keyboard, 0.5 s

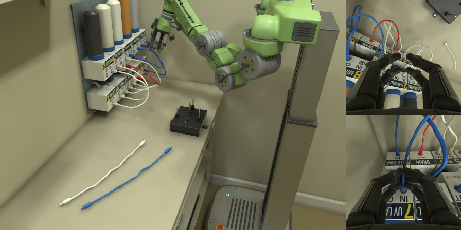R -121 630 1705, -48 87 15, -30 0 -95, 0, tips 18 -7 148, 18 7 147, -18 8 147, -18 -9 147. L -76 546 1472, -33 94 -7, 22 0 -98, 11, tips 18 14 146, 18 -13 146, -18 -13 146, -18 14 147. Base. Camera 1691, 0 54 84, 100 -1 0

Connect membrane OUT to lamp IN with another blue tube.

R> z12 thumb 0 -49 31 index 0 59 47 middle 0 58 48 ring 0 -57 47
